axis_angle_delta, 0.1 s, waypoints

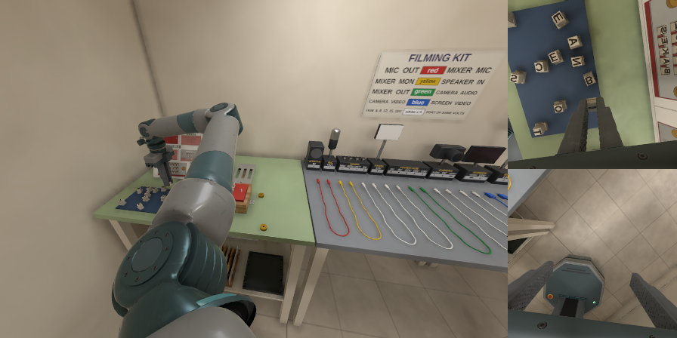R 514 -95 257, 0 0 -100, 0 -100 0, 128. L 78 856 59, 0 0 -100, 65 76 0, 15. Base. Head 60 31. Camera 99 81 527, 43 74 -51, 86 -50 0

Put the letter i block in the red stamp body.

right position: 0.0 0.0 0.0; rotation: 0.84 -0.54 -0.05 0.1
left position: 2.2 -1.8 4.4; rotation: -0.27 -0.89 -0.36 0.1; gripper: 0.0
base: 0.0 0.0 0.0
head: -0.6 0.2
